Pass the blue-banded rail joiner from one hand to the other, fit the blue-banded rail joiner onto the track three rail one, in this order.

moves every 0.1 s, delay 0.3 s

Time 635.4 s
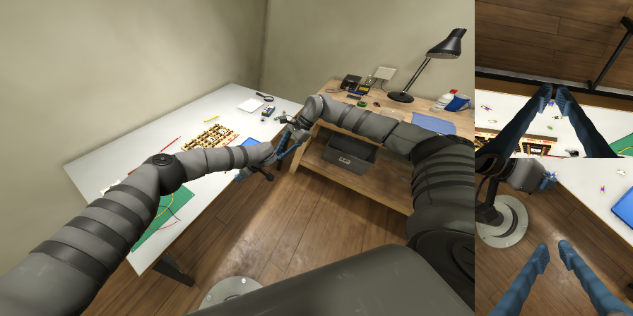C546 R545630379456589488474500597016e620567317 L501658368466590526439500421006e456573308

R458501513494500525500 L477468518500523500500
R457500513493500526500 L476469519500534500500
R457500514493501526500 L479474516500543500500
R457500514493501525500 L483480513500548500500
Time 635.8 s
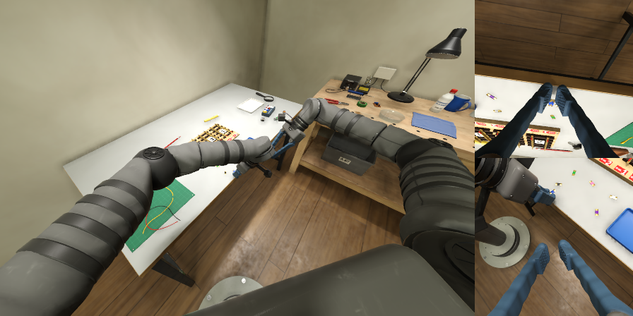C546 R534631382438576483474500597016e614574320 L497651372468590529433501425006e448567311

R459500513494501524500 L487486510500550500500
R461501510495501522500 L490490508500551500500
R465500507496501517500 L491491507500551499500
R469501503497500512500 L492492506500551499500
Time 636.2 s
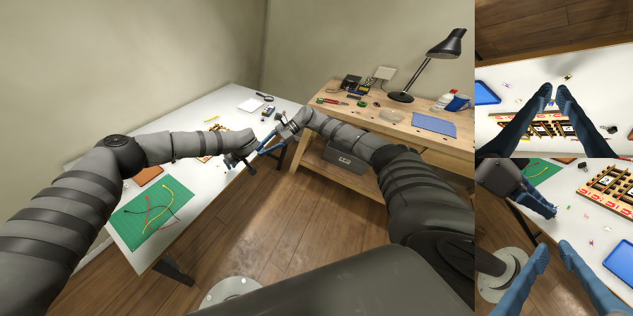C546 R521631386420555478474501597016e603583325 L491643377484590540407500462006e429561311

R473500499 L492493505500551499500
R476500496 L492493505500551499500
R478500495 L491493505501551499500
R478499495 L490493505501552499500
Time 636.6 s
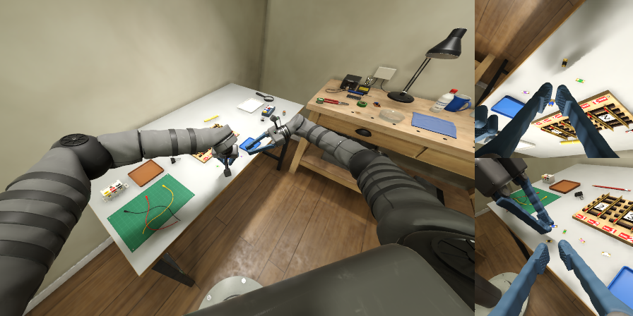C546 R510631388411538476474500597016e594589327 L488640379507590542401500517006e413560308

R479500494 L490493505501552499500
R479499494 L491493504501551499500
R479500494 L492493503501545499500
R478500494 L494494502500538499500
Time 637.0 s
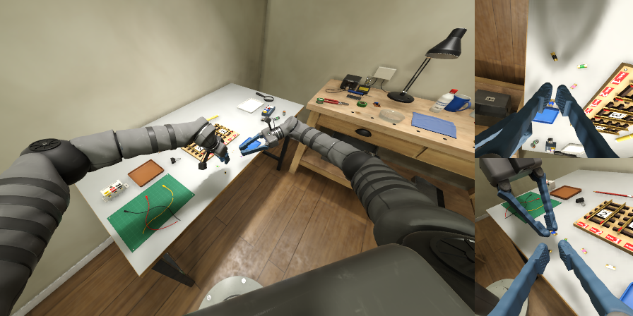C546 R503631387410537475474500596016e592590327 L485638380529590532426500567006e406561305

R479500495 L496496501500527499500
R480500495 L498498501500516500500
R484500496 L499499500
R488500497
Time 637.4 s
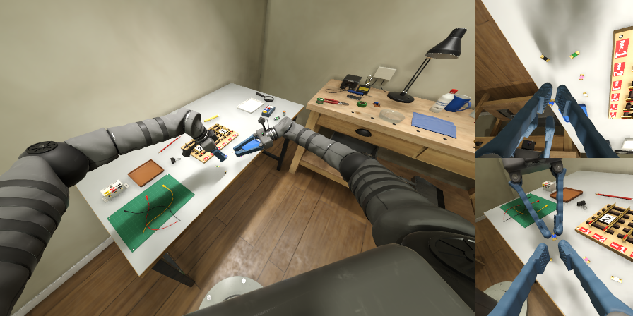C546 R496631385410537476474500596016e591592327 L482636381541590515464501593006e408562305

R493500498
hold
hold
hold
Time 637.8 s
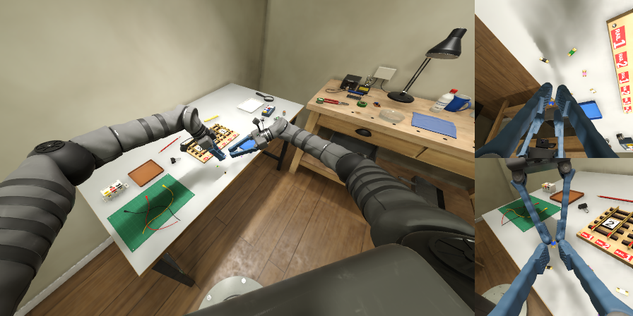C546 R491631384410537476474500596016e589592328 L482636381542590511474500596006e409562306

R496501498500503500500
R492501497501506500500
R489501496501507500500 L500500500500501500500
R488500496501507500500
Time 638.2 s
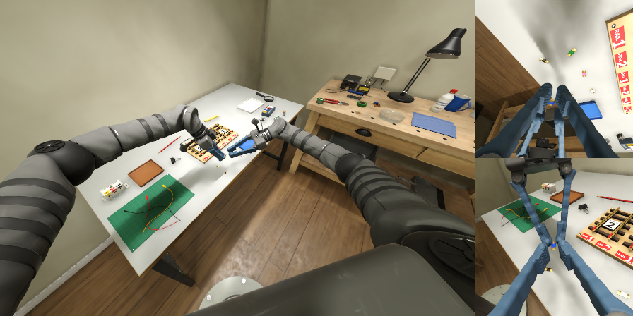C546 R490631384410537476474500597016e589593327 L482636381542590511474500596006e409562306

R490500497500505500500
R492500498
R494500499
hold
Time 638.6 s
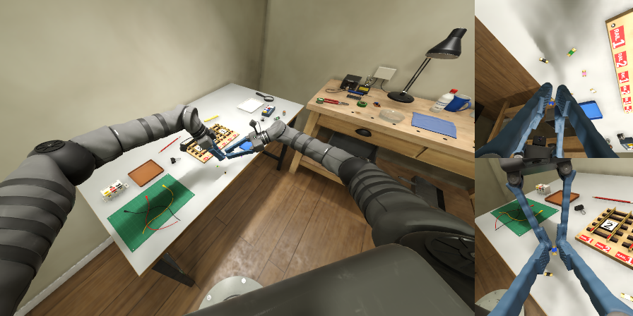C546 R487631382409538483481499598016e592595325 L482636381542590511475500597006e409562306

hold
R500500499500500500484
hold
hold
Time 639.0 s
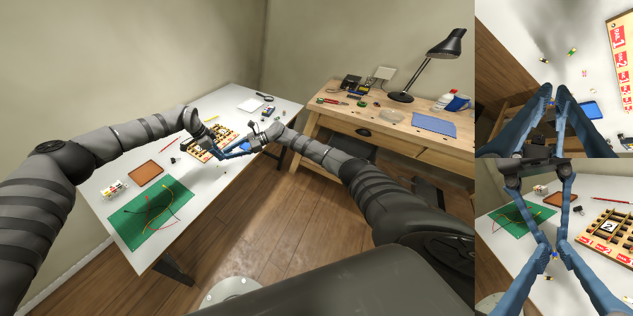C546 R485631382409537484482500598016e592595325 L482636381542590511475500597006e409562306

R500500500
hold
hold
hold
hold
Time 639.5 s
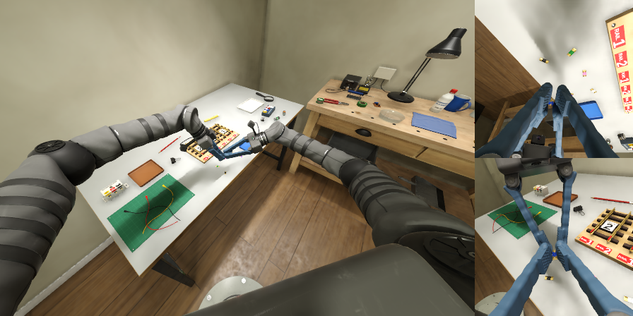C546 R485631382409537484482500598007e592595325 L482636381542590511475500597006e409562306

L500500500500500500513
hold
hold
hold
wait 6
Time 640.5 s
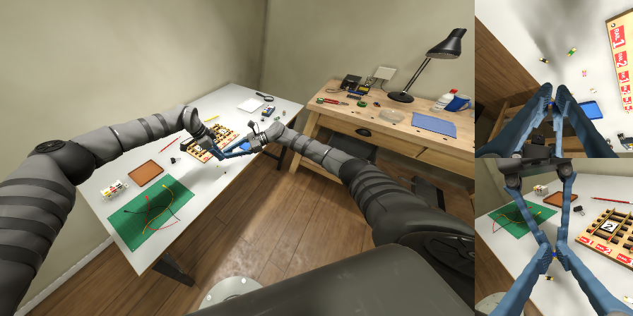C546 R485631382409537484482500598007e592595325 L482635381542590511475500597019e409562306

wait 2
R501500501 L495500499
R502500501 L489499496501500500500
R503501505500502500500 L477495489501500501500
R502503511500507500500 L467488481500500502500
R497510528500519500500 L457479470499500503500
R490516544500532500500 L450472462498500504500
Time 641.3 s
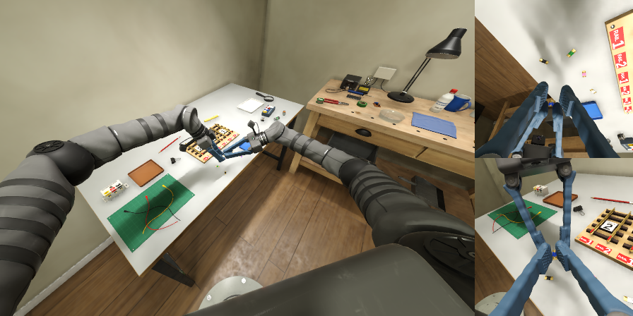C546 R486631382409537484482500598007e592595325 L480635381542590511475500597019e406562305

R485520557500542500500 L448469458498500505500
R483522562500546500500 L449470458498500505500
R485518555501542500500e495501502 L458475464498500504500
R489512542501533501500e494492508 L469481474498500503500
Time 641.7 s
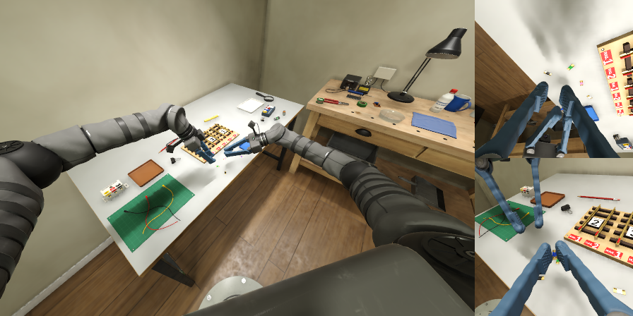C546 R484635391408538502503500600007e593599322 L467629372539592511474499597019e390555297

R492509531501524501500e493488511 L480487482
R494508524501518501500e491490511 L485491487
R493508521501515501500 L487492489499501502500
R492509519501513501500e483508502 L488493491
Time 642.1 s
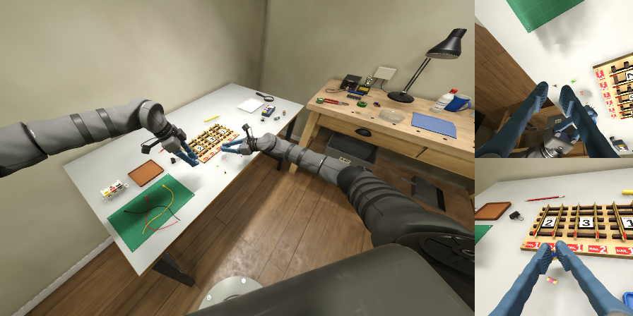C546 R480641407417539540544500590007e591599323 L454621361535593510474499597019e380548289

R491513517501510501500 L492495494
R491518515
R489518512 L498499498
R490515510
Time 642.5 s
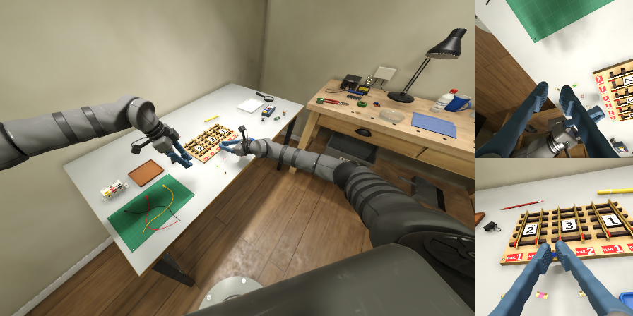C546 R477643414424538553557500582007e586599325 L450619358533594509474499597019e377546286

R492510508
R494505506 L500500500
hold
hold
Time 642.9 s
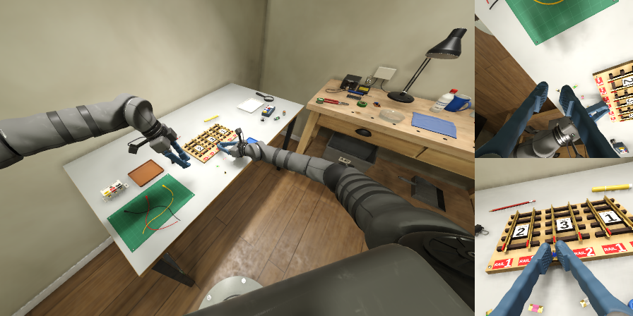C546 R474648417426537556561500580007e580600326 L449618357533594509475499597019e377546286

hold
hold
R498501500499499500500
R498501501e497489507
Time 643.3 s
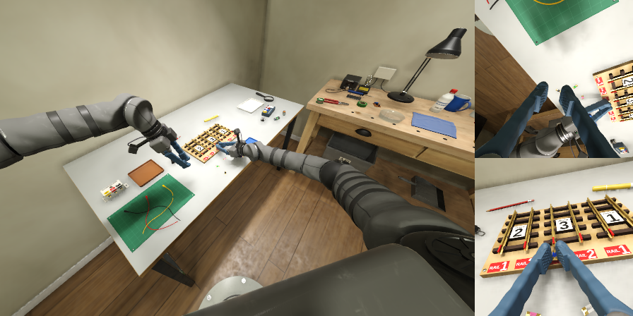C546 R473649419426537556561500580007e579599327 L449618357533594509475500597019e377546286

R498501503499498500500e496489507
R498500503500498500500e495495504
R498500502e496498502
R498499502500498500500e497500501
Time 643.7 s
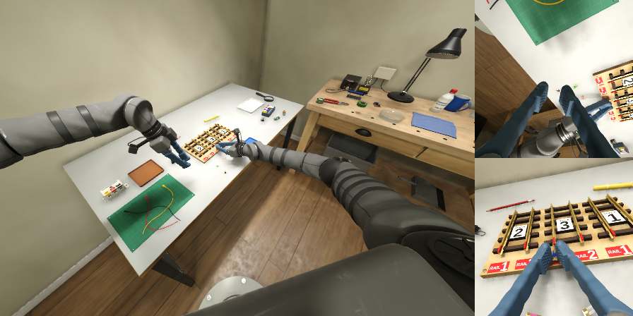C546 R473650419426537556560500580007e578597329 L449618357533594509475500597019e377546286

Re498500501
hold
R500500500
hold
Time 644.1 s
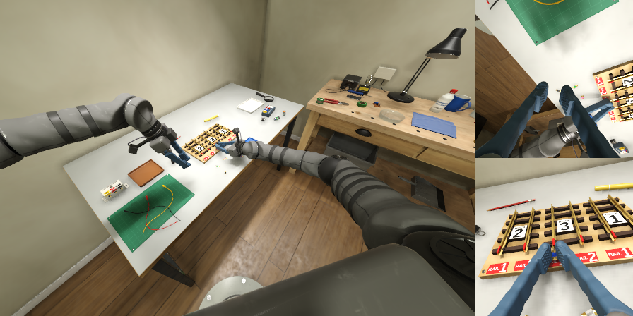C546 R472649419425538554559500581007e577597329 L449618357533594509475500597019e377546286

hold
hold
R499500500
R498500500
R498500501
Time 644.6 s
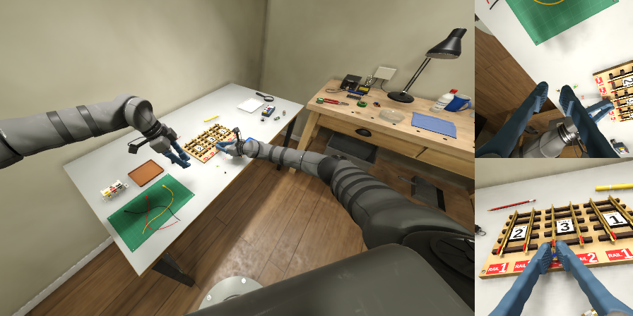C546 R472649419425538554558500581007e577597329 L449618357533594509475500597019e377546286

R497500501
R498499502
R498500501
R498499501
R497500501
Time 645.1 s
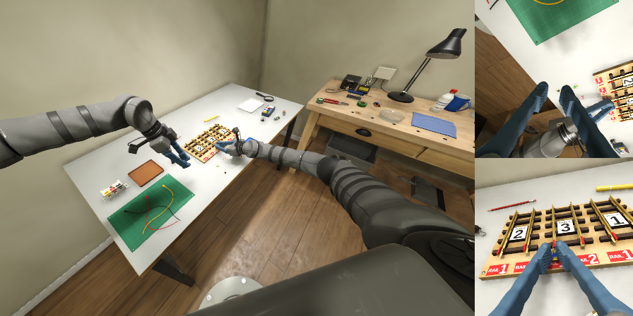C546 R471649420425538554558500581007e576597329 L449618357533594509475500597019e377546286

hold
hold
hold
R497499501
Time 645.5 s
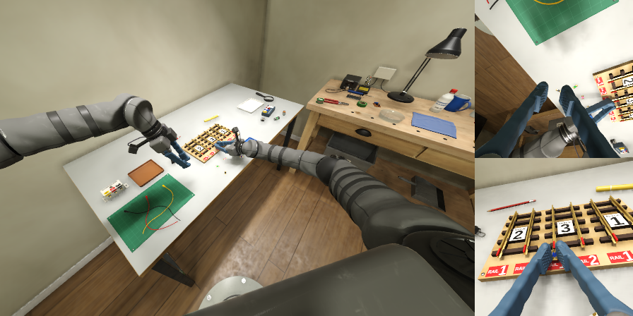C546 R471649420425538554558500581007e576597330 L449618357533594509475499597019e377546286

R496499502
R495499502
R494499503
R494499503
R493499503
R493499504
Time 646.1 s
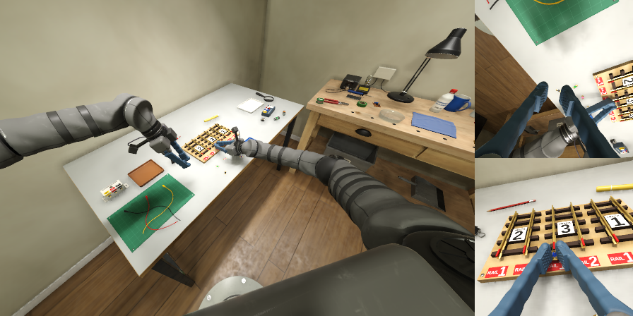C546 R470649421425538554558500581007e575597330 L449618357533594509475499597019e377546286

R492498504
hold
hold
R495498501
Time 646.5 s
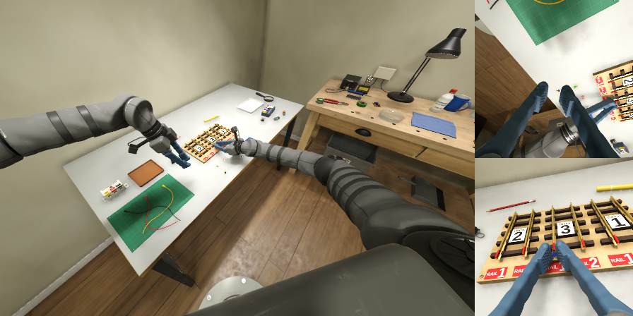C546 R470649421425538554558500581007e573597330 L449618357533594509475499597019e377546286

hold
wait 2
R497499501
R498499500
R500500500
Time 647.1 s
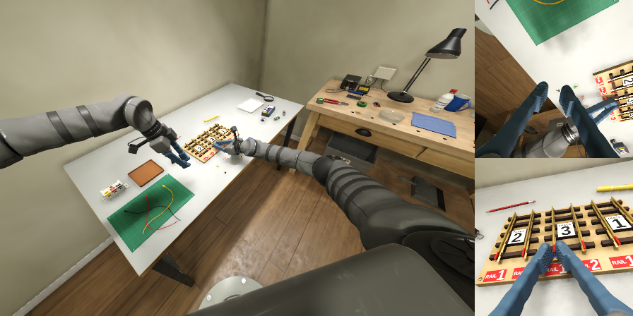C546 R469649421425538554558500581007e573597330 L449618357533594509475499597019e377546286

R501500499
hold
L500500500
hold
hold
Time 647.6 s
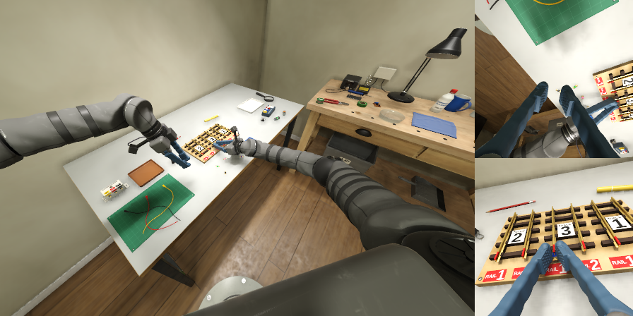C546 R469649421425538554558500581007e574598329 L449618357533594509475500597019e377546286

R501500499500500500517
hold
hold
hold
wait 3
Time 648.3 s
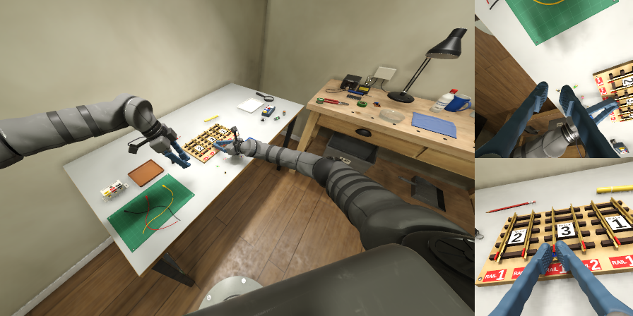C546 R469649421425537554558500581012e574598329 L449618357533594509475500597019e377546286

hold
R502498499
R505495496
R509487492
R514481488e523448518
R520474484e527433521
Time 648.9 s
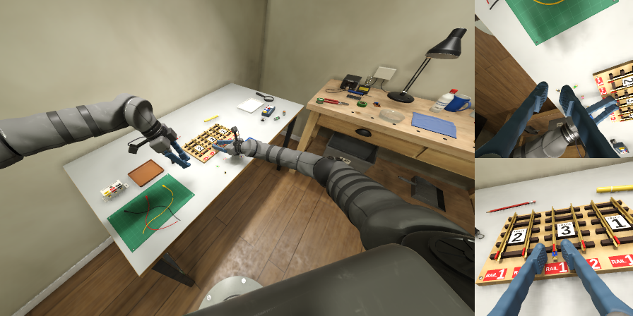C546 R470649421425538554558500581024e575597330 L449618357533594509475500597019e377546286

R527466480e531425516
R531462478e534429509
R530464479
R523472483
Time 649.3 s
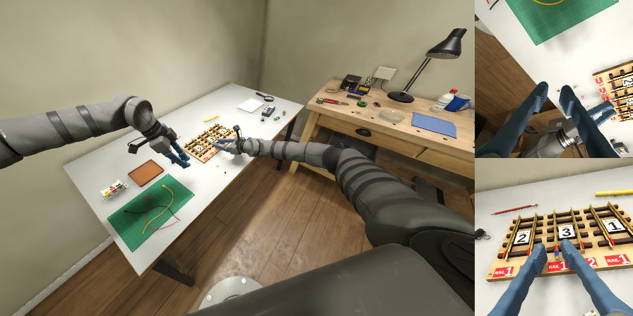C546 R474643417424537554558500581024e583579335 L449618357533594509475500597019e377546286

R513483489
hold
hold
hold
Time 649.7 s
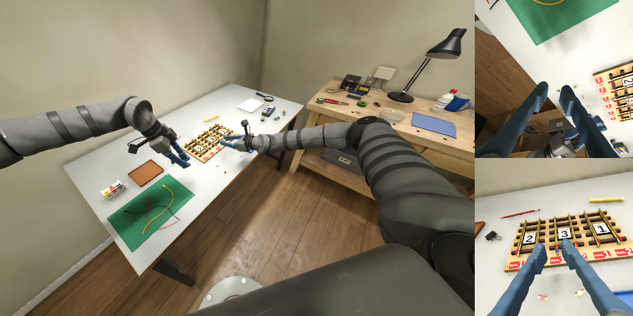C546 R483632411425537555559500581024e591564336 L449618357533594509475500597019e377546286

hold
hold
hold
hold
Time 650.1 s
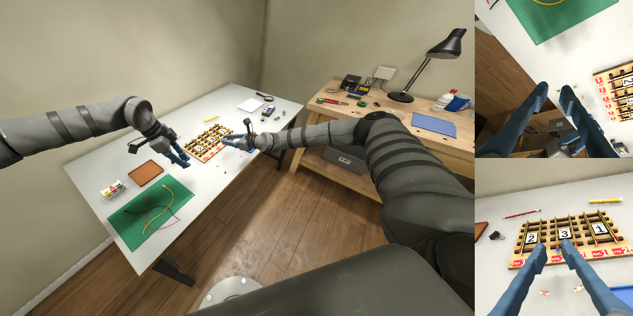C546 R484631411425538554558500581024e592563336 L449618357533594509475500597019e377546286

hold
hold
hold
hold
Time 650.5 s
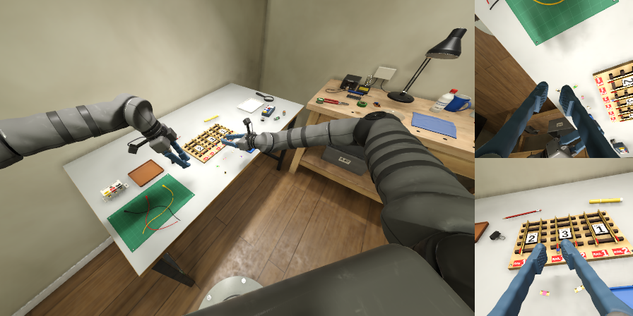C546 R484631411425538554558500581024e592563336 L449618357533594509475500597019e377546286

hold
hold
hold
hold
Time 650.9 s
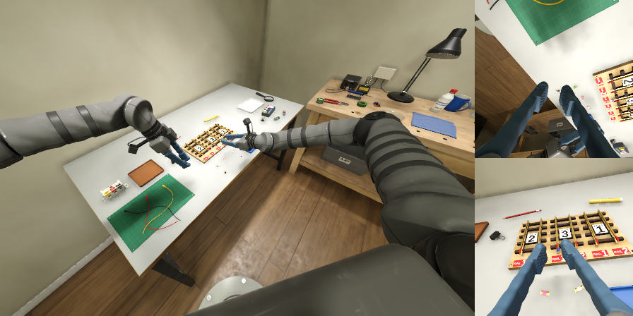C546 R484631411425538554558500581024e592563336 L449618357533594509475500597019e377546286

done
